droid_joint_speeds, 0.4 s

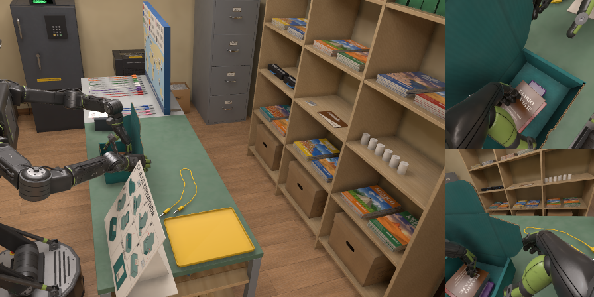R joints 83 61 -96 97 103 -22 40, 557 -181 981, 1 74 -68, 100 0 1, 81, tips 15 -1 125, 21 94 126, 4 94 126, -13 95 121, -27 95 107. L joints 72 14 -69 77 70 -89 40, 496 0 930, -49 2 -87, -82 34 47, 79, tips 15 1 124, 21 -94 125, 4 -92 125, -12 -93 121, -28 -96 107. Torso joints 427. Base. Camera 372 -1543 1899, 34 78 -52, 93 -36 7

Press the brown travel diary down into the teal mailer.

[0.00, 0.22, -0.18, 0.40, -0.58, 0.33, 0.47, 0.17, 0.000, 0.000, 0.000, 0.000, 0.000, 0.000, 0.000, 0.000, 0.000, 0.000, 0.000, 0.000, 0.000, 0.000, 0.000, 0.00, 0.00, 0.00, -0.01, 0.00, 0.01, -0.01, 0.14, 0.000, 0.000, 0.000, 0.000, 0.000, 0.000, 0.000, -0.003, -0.002, 0.000, -0.006, 0.000, 0.000, 0.000, 0.000, 0.000, 0.000, 0.000, 0.000]
